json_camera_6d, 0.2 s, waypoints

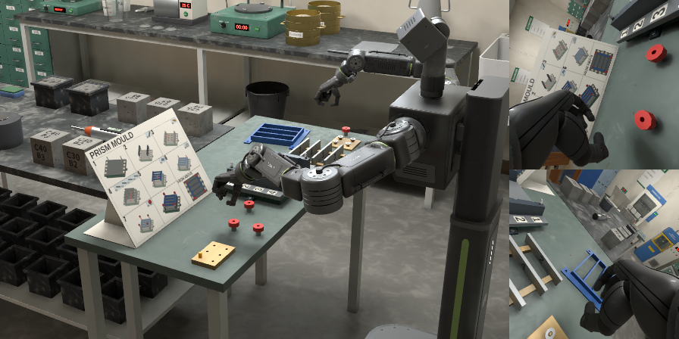R 266 -231 2605, 1 91 41, -97 -9 22, 11, tips 14 23 91, 14 56 91, 6 37 63, -8 34 56, -18 32 50. L -90 95 2019, -34 91 22, 63 39 -67, 11, tips 15 -23 91, 15 -56 92, 6 -37 62, -8 -34 55, -18 -33 50. Base. Camera 1815, -1 -91 -41
{"right": {"position": [0.266, -0.231, 2.605], "rotation": [-0.236, 0.400, -0.886, -0.972, -0.088, 0.219], "gripper": 0.011, "thumb": [0.014, 0.023, 0.091], "index": [0.014, 0.056, 0.091], "middle": [0.006, 0.037, 0.063], "ring": [-0.008, 0.034, 0.056], "little": [-0.018, 0.032, 0.050]}, "left": {"position": [-0.090, 0.095, 2.019], "rotation": [0.694, 0.090, 0.714, 0.634, 0.395, -0.665], "gripper": 0.011, "thumb": [0.015, -0.023, 0.091], "index": [0.015, -0.056, 0.092], "middle": [0.006, -0.037, 0.062], "ring": [-0.008, -0.034, 0.055], "little": [-0.018, -0.033, 0.050]}, "base": [0.000, 0.000, 0.000]}

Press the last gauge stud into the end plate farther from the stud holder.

{"right": {"position": [0.266, -0.231, 2.605], "rotation": [-0.236, 0.401, -0.885, -0.972, -0.087, 0.220], "gripper": 0.011, "thumb": [0.015, 0.023, 0.091], "index": [0.014, 0.055, 0.092], "middle": [0.006, 0.037, 0.062], "ring": [-0.008, 0.034, 0.055], "little": [-0.018, 0.032, 0.050]}, "left": {"position": [-0.118, 0.139, 1.967], "rotation": [0.665, 0.284, 0.691, 0.582, 0.384, -0.717], "gripper": 0.011, "thumb": [0.014, -0.022, 0.091], "index": [0.014, -0.057, 0.091], "middle": [0.006, -0.037, 0.062], "ring": [-0.008, -0.034, 0.055], "little": [-0.017, -0.033, 0.050]}, "base": [0.000, 0.000, 0.000]}
